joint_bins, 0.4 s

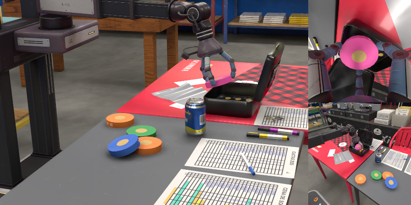R joints 15 143 143 0 -70 -100, 829 -216 844, 32 -10 -94, 10 99 -7, 90, tips 0 -54 147, 46 25 147, -46 25 147. Torso joints 596. Camera 1248 -1955 1354, -34 89 -32, 94 35 -3

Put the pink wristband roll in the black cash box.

111 157 157 127 82 137 135 128 128 128 128 128 128 128 128 128 129
